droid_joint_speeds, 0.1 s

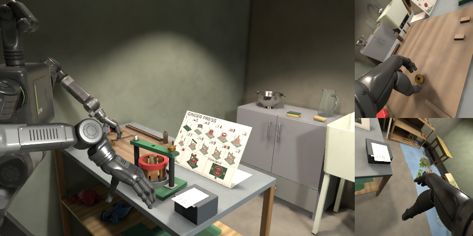R joints 66 89 -76 122 -126 56 -125, 400 -403 991, 0 0 -100, 99 -17 0, 96, tips 15 -12 123, 21 106 124, 4 106 125, -13 107 122, -28 104 102. L joints 69 104 -114 117 34 -16 49, 267 472 853, 0 0 -100, -100 6 0, 44, tips 15 -18 124, 24 -76 125, 7 -76 125, -10 -40 66, -21 -39 59. Torso joints 359. Base. Camera 435 -1117 1434, 13 95 -28, 99 -13 1

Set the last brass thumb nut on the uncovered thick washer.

[0.00, 0.00, 0.00, 0.00, 0.00, 0.00, 0.00, 0.00, 0.000, 0.000, 0.000, 0.000, 0.000, 0.000, 0.000, 0.000, 0.000, 0.000, 0.000, 0.000, 0.000, 0.000, 0.000, 0.41, -0.15, -0.55, -0.18, -0.52, 0.07, 0.47, 0.52, 0.000, 0.000, 0.000, 0.000, 0.000, 0.000, 0.000, 0.000, 0.000, 0.000, 0.000, 0.000, 0.000, 0.000, 0.000, 0.000, 0.000, 0.000, 0.00]
